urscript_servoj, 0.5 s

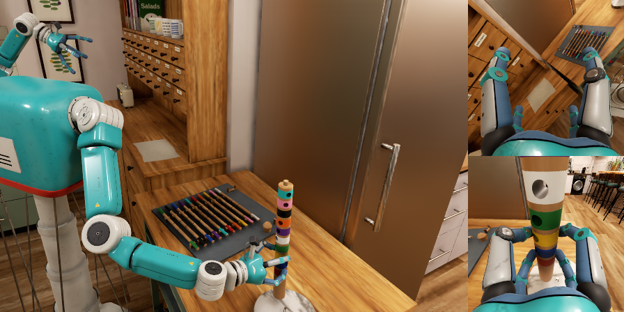R joints -33 23 68 70 -57 46 -136, 50 -818 1015, 81 -56 -16, -50 -51 -70, 46, tips 0 -30 122, 28 0 122, 0 29 123, -30 0 123. L joints 70 67 -12 128 -77 76 -56, 359 145 1455, 43 -72 -55, -80 -59 14, 126, tips 0 73 123, 73 0 123, 0 -73 123, -73 0 123. Torso joints 622. Base. Camera -629 -966 1628, 84 36 -41, 40 -91 2
servoj([-0.5797, 0.4018, 1.1801, 1.2169, -0.9893, 0.7958, -2.3716]) # right
rq_move(163) # right
set_thumb([0.000, -0.030, 0.122]) # right
set_index([0.028, 0.000, 0.122]) # right
set_middle([0.000, 0.029, 0.123]) # right
set_ring([-0.030, 0.000, 0.123]) # right
servoj([1.2263, 1.1720, -0.2104, 2.2338, -1.3448, 1.3301, -0.9721]) # left
rq_move(0) # left
set_thumb([0.000, 0.073, 0.123]) # left
set_index([0.073, 0.000, 0.123]) # left
set_middle([0.000, -0.073, 0.123]) # left
set_ring([-0.073, 0.000, 0.123]) # left
set_torso([0.622])
set_base([0.000, 0.000, 0.0000])

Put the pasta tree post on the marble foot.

servoj([-0.5624, 0.4014, 1.1836, 1.1843, -0.9858, 0.8075, -2.4021]) # right
rq_move(193) # right
set_thumb([0.000, 0.000, 0.106]) # right
set_index([-0.013, 0.000, 0.096]) # right
set_middle([-0.003, -0.013, 0.093]) # right
set_ring([0.015, 0.000, 0.091]) # right
servoj([1.2244, 1.1732, -0.2086, 2.2342, -1.3437, 1.3299, -0.9731]) # left
set_base([0.000, 0.000, 0.0001])
